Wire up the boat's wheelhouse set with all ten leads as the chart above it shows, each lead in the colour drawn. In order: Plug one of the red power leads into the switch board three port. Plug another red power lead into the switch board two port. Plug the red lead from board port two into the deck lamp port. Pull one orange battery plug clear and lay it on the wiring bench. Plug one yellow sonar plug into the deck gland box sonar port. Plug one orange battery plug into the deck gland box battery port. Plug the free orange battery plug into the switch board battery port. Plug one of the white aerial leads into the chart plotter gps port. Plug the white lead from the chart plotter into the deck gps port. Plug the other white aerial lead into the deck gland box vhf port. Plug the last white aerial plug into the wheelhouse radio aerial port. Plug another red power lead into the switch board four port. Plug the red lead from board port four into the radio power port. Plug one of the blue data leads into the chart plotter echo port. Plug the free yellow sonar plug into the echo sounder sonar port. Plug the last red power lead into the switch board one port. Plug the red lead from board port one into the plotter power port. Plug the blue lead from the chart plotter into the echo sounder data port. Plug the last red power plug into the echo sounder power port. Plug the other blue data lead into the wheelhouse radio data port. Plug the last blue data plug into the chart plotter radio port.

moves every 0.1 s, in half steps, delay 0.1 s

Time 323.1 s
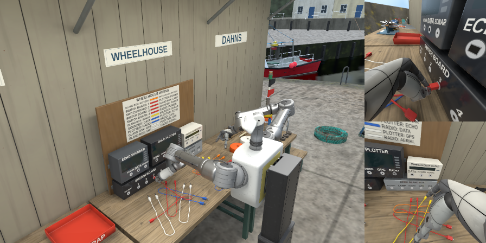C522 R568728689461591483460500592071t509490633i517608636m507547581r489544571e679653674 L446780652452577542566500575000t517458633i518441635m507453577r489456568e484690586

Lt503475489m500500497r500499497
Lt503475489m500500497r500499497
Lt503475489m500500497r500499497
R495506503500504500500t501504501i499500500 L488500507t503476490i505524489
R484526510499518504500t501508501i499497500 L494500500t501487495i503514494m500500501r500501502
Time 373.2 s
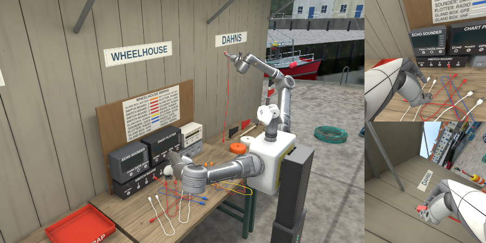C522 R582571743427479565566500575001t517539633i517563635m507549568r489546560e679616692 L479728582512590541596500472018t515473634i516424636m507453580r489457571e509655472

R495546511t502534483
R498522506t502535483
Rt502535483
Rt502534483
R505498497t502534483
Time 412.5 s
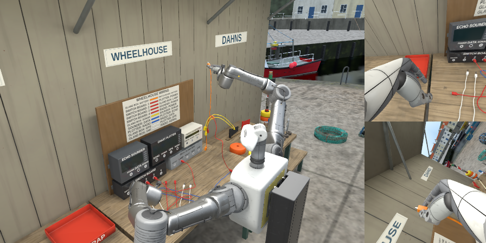C522 R544579686427479565566500575001t517539633i517563635m507549567r489547560e645614623 L443729516512590541596500472018t515473634i516424636m507453580r489457571e472655406

Rt505536482
Rt505536482
Rt505536482
Rt505536482
Rt505536482
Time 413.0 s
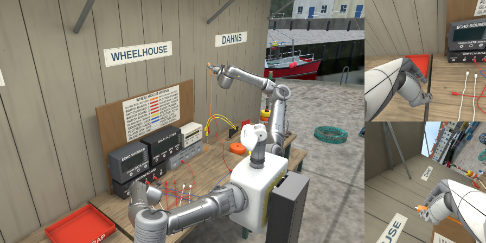C522 R544579686427479565566500575001t517539633i517563635m507549567r489547560e645614623 L442729516512591541596500472018t515473634i516424636m507453580r489457571e472655406

Rt505536482
Rt505535482
Rt505535482
Rt505535482
Rt505536482
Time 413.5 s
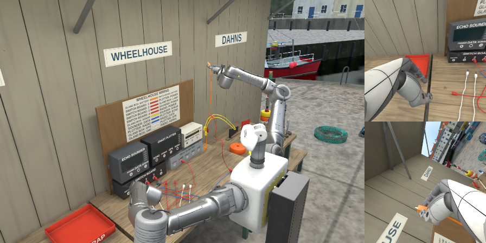C522 R544579686427479565566500575001t517538633i517563635m507549567r489547560e645614623 L443729516512590541596500472018t515473634i516424636m507453580r489457571e472655406

Rt505536482
Rt505536482
Rt504536482
Rt504536482
Rt504536482
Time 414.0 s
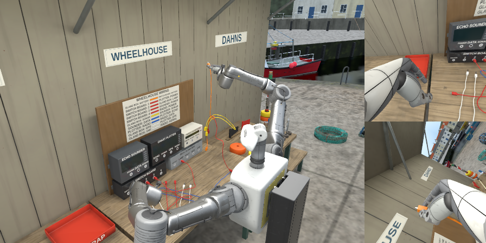C522 R544579686427479565566500575001t517539633i517563635m507549567r489547560e645614623 L442729516512590541596500472018t515473634i516424636m507453580r489457571e472655406

Rt504536482
Rt504536482
Rt504536482
Rt504536482
Rt504536482
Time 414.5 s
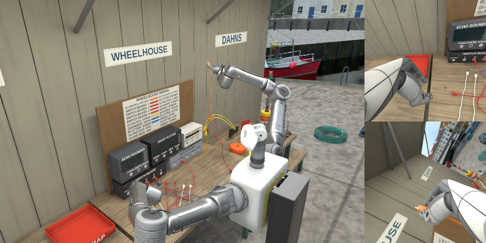C522 R544579686427479565566500575001t517539633i517563635m507549567r489547560e645614623 L443729516512591541596500472018t515473634i516424636m507453580r489457571e472655406

Rt504536482
Rt504535483
Rt504535483
Rt504536483
Rt504536482
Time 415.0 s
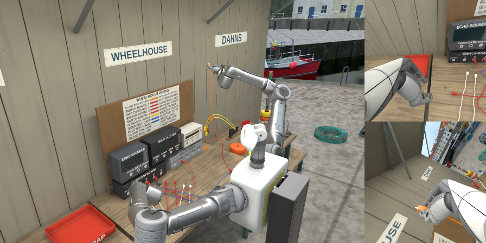C522 R544579686427479565566500575001t517538633i517563635m507549567r489547560e645614623 L442729516512591541596500472018t515473634i516424636m507453580r489457571e472655406

Rt504536482
Rt504536482
Rt504536482
Rt504536482
Rt504536482
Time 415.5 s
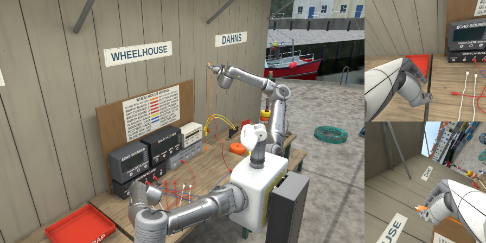C522 R544579686427479565566500575001t517538633i517562635m507549567r489547560e645614623 L443729516512590541596500472018t515473634i516424636m507453580r489457571e472655406

Rt504536482
Rt504536482
Rt504536482
R503502497t504536482
R498520487499500498500t504536482
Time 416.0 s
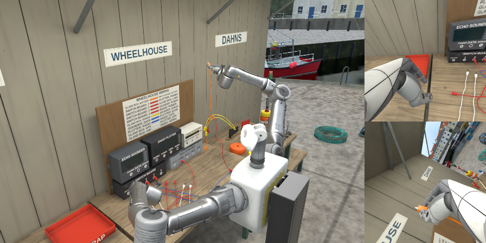C522 R544579686427479565566500575001t517538633i517562635m507549567r489547560e645614623 L442729516512590541596500472018t515473634i516424636m507453580r489457571e472655406

R492540477497500497500t504536482 L507500504
R488558469495500496500t504536482 L521502527500504500500
R484568464495500494500t504536482 L539506552500510500500
R482574463495500494500t504536482e489496501 L554512575502514501500
R482576463495500494500t504536482e485492500 L564514591502516501500
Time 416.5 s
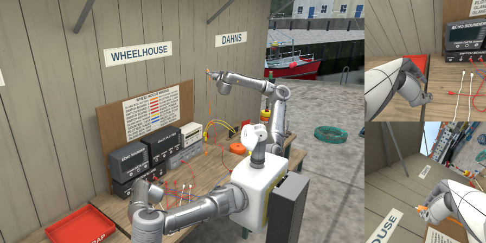C522 R541593679426483565566500575001t517538633i517562635m507549567r489547560e644615624 L448730523514590540594500467018t515473634i516424636m507453580r489457571e464659413

R483574461494500494500t504536482e481492500 L571514597500516500500
R483574461494500494500t504536482e476494503 L571512597501516498500
R484572464494500494500t504536482e474494503 L571512595502518499500
R488570469495500494500t504536482e474494504 L571512595502518501500
R495564482495500494500t504536482e479498506 L569514594502516501500
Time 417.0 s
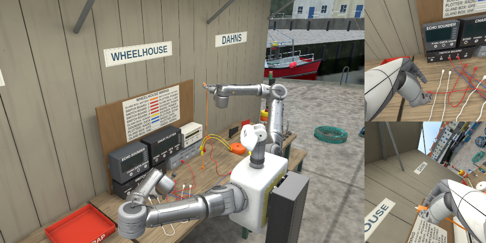C522 R536613669425490566566500575001t517538633i517562635m507549567r489547560e639613625 L466734549521590538588500453018t515473634i516424636m507453580r489457571e447672441

R500560494494500494500t504536482 L571514597502516501500
R503558503494500494500t504536482 L571514597502516499500
R508556507494500494500t504536482 L571512595502518499500e485534623
R518552518495498494500t504536482 L569512594502518501500e496528622
R527546529495498494500t504536482i508463478 L570514593502516501500
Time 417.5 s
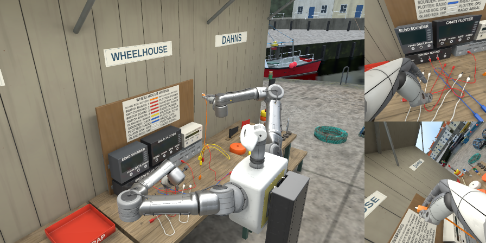C522 R536630669425497566566500575001t517538634i517562635m507549567r489547560e638617628 L484738575527589536580500440018t515473634i516424636m507453580r489457571e441682474

R536544540494500494500t504536482e531530516 L568516592502516499500
R541542544494500492500t504536482e536528513 L565518589502514499500
R542542546494500492500t504536482 L556526578502512501500
R542542546494500494500t504536482 L548534569502510501500
R542540546494500494500t504536482 L545538564502508499500
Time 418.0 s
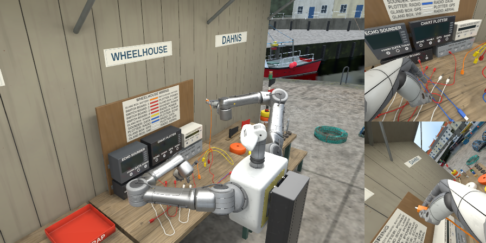C522 R545643681425505566566500575001t517538633i517562635m507549567r489547560e649626631 L501744598532589532571500430018t515473634i516424636m507453580r489457571e446690501

R540540546494500492500t504536482 L543540563502506499500
R540540546496500493500t504536482 L541540563502506499500
R540540546495500494500t504536483 L541538563502508501500
R540540546494500494500t504536483 L541538563502508501500
R540540546494500494500t504536482e530542503 L541538563502508501500
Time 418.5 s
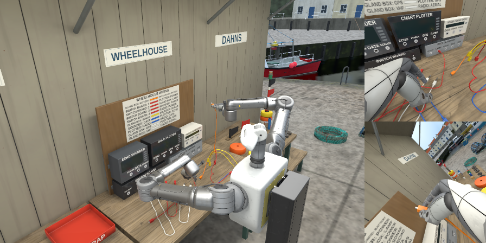C522 R556654695425513565566500575001t517538634i517562635m507549567r489547560e660638632 L513754616535589530566500425018t515473634i516424636m507453580r489457571e456699518

R541540544494500494500t504536482e529542502 L541538563502508499500
R539538543495500494500t504536482 L541538563502506499500
R534532538495500494500t504536482 L541540563502506499500
R525524527497500495500t504536482 L540538560502506501500
R514512510t504536482 L532530552502506501500
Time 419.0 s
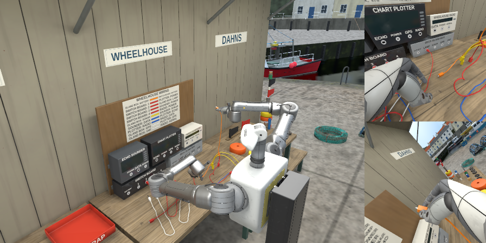C522 R566665707426520564566501575001t517538634i517562635m507549567r489547560e667646631 L525765634537589528560499420018t515473634i516424636m507453580r489457571e469706533

R504502499t504536482 L524522539502504499500
Rt504536482 L511512518502502499500
Rt502529488i506469484
Rt501521492i504476489m500500498r500501499 L497498497
Rt500515495i503482492m500500499
